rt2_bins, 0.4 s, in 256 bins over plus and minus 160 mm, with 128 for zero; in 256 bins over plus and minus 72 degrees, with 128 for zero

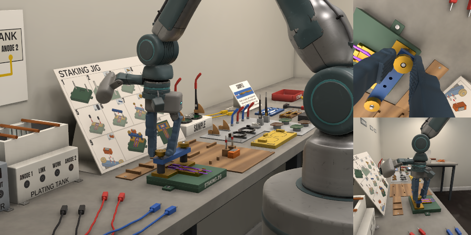R 490 138 77, 2 3 -100, 72 69 4, 27. Base. Camera -689 866 454, 81 -55 -21, -56 -83 -1

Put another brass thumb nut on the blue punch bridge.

0 130 119 128 128 127 40 255 128 128 128
